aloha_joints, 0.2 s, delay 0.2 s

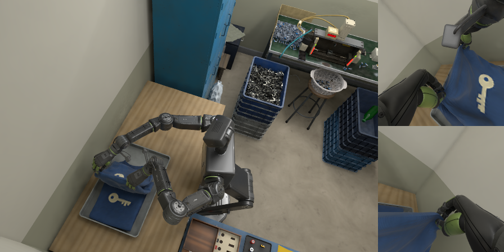R joints 95 -3 -84 42 85 -34 4, 700 139 1055, 32 29 -90, 66 61 44, 1, tips 18 43 122, 25 61 126, 4 58 127, -13 50 121, -28 52 110. L joints 132 36 -119 117 72 -87 108, 499 194 1058, 17 10 -98, -83 -52 -20, 0, tips 17 -47 122, 17 -60 126, 4 -56 125, -13 -51 121, -27 -52 109. Torso joints 365. Base. Camera 274 685 2490, -4 -54 -84, -99 -7 9
[2.304, 0.625, -2.073, 2.035, 1.258, -1.524, 1.885, 0.00, 0.017, -0.047, 0.122, 0.017, -0.060, 0.126, 0.004, -0.056, 0.125, -0.013, -0.051, 0.121, -0.027, -0.052, 0.109, 1.651, -0.047, -1.467, 0.733, 1.479, -0.599, 0.077, 0.02, 0.018, 0.043, 0.122, 0.025, 0.061, 0.126, 0.004, 0.058, 0.127, -0.013, 0.050, 0.121, -0.028, 0.052, 0.110, 0.365, 0.000, 0.000, 0.000]

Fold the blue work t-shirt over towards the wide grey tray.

[2.275, 0.552, -2.046, 1.986, 1.265, -1.502, 1.876, 0.00, 0.019, -0.071, 0.109, 0.020, -0.038, 0.118, 0.005, -0.048, 0.121, -0.013, -0.051, 0.121, -0.027, -0.052, 0.109, 1.675, 0.067, -1.534, 0.862, 1.441, -0.584, 0.199, 0.00, 0.019, 0.069, 0.109, 0.020, 0.039, 0.117, 0.004, 0.045, 0.121, -0.013, 0.051, 0.121, -0.028, 0.052, 0.110, 0.366, 0.000, 0.003, 0.046]
